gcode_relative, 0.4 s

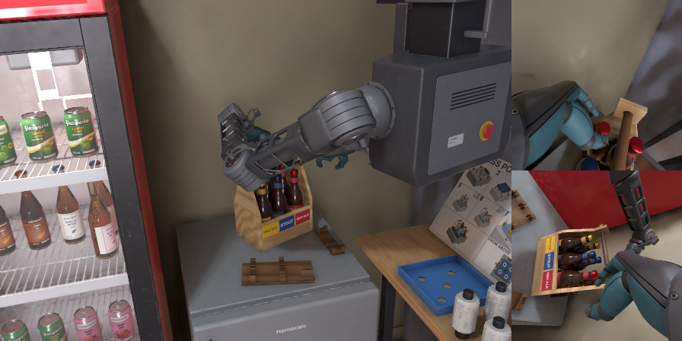R 385 14 272, 56 -25 -79, 57 81 15, 24, tips 15 20 124, 15 74 125, 7 43 75, -10 40 66. L 580 92 266, -51 -32 -80, -67 72 14, 23, tips 15 -20 124, 15 -73 125, 6 -43 73, -10 -40 65. Base. Camera -693 882 843, 81 -44 -39, -50 -86 -6

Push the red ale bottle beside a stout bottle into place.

T1 G91 G1 X0.0 Y0.0 Z0.0 A0.0 B0.0 C0.0 S24.1
T2 G91 G1 X0.4 Y1.0 Z9.1 A-0.2 B0.3 C0.3 S23.8
T2 M100 (index) 0.0 -1.4 0.0
